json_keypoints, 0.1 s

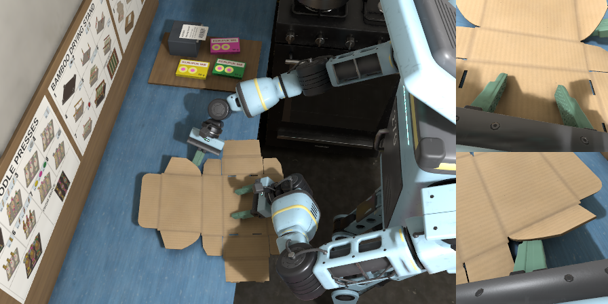R 616 -74 825, 32 71 -62, 94 -13 33, 0. L 457 27 818, 80 2 -60, 3 -100 0, 72. Base. Camera 372 657 2048, 10 -55 -83, -99 -16 -1
{"right": {"points": [578.1, -159.6, 900.0, 606.8, -72.7, 821.8, 625.5, -75.3, 828.3]}, "left": {"points": [360.9, 24.7, 889.6, 458.1, -19.0, 817.7, 455.7, 73.4, 817.6]}, "base": [0.0, 0.0, 0.000]}

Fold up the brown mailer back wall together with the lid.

{"right": {"points": [573.5, -165.1, 908.7, 601.9, -72.6, 837.1, 620.6, -75.3, 843.8]}, "left": {"points": [361.3, 27.2, 877.8, 455.6, -16.3, 802.0, 453.0, 76.1, 802.1]}}
